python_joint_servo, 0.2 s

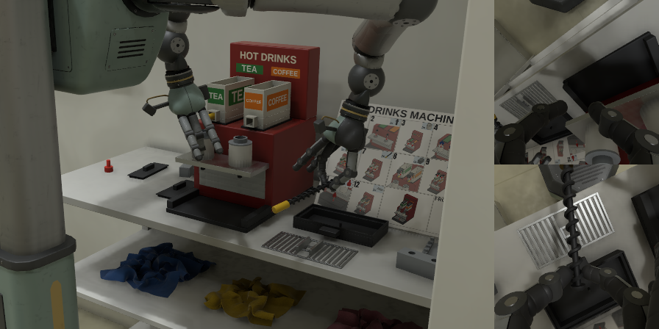R joints 87 50 -108 91 -72 14 57, 479 -285 149, -22 19 -96, 29 95 12, 9, tips 0 -14 144, 23 86 142, 0 13 146, -23 86 142. L joints 95 12 -109 129 -67 -20 79, 354 -16 206, 16 -17 -97, 57 82 -5, 22, tips 0 22 144, 23 -103 129, 0 -17 145, -23 -103 129. Torso joints 841. Base. Camera -630 -861 576, 77 56 -30, 59 -81 2
right.servo_j([1.513, 0.870, -1.887, 1.593, -1.251, 0.244, 0.997])
right.gripper.move(0.009)
right.move_thumb(0.000, -0.014, 0.144)
right.move_index(0.023, 0.086, 0.142)
right.move_middle(0.000, 0.013, 0.146)
right.move_ring(-0.023, 0.086, 0.142)
left.servo_j([1.663, 0.213, -1.906, 2.247, -1.174, -0.348, 1.371])
left.gripper.move(0.022)
left.move_thumb(0.000, 0.022, 0.144)
left.move_index(0.023, -0.103, 0.129)
left.move_middle(0.000, -0.017, 0.145)
left.move_ring(-0.023, -0.103, 0.129)
torso.move(0.841)
base.move(0.000, 0.000, 0.000)

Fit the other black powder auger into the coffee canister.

right.servo_j([1.470, 0.911, -1.810, 1.645, -1.241, 0.281, 1.295])
right.gripper.move(0.000)
right.move_thumb(0.000, 0.016, 0.127)
right.move_middle(0.000, -0.031, 0.114)
left.servo_j([1.679, 0.042, -1.868, 2.155, -1.180, -0.339, 1.326])
left.gripper.move(0.027)
left.move_thumb(0.000, 0.024, 0.145)
left.move_index(0.023, -0.102, 0.129)
left.move_middle(0.000, -0.022, 0.146)
